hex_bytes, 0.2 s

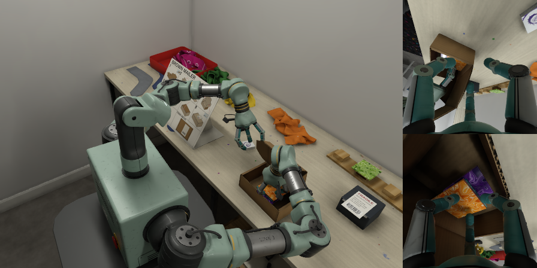R 302 936 810, 1 97 25, -87 -11 48, 46, tips 0 -31 146, 27 15 147, -27 15 147. L 237 842 976, 32 89 -32, 1 33 94, 62, tips 0 39 146, 34 -19 147, -35 -19 147. Base. Camera 984, 2 63 77, 100 -3 0

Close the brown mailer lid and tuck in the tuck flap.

800800800800800800A5E8008008008008008008008008008BA74F84780080080092080080080080080080080D8007FE800800800
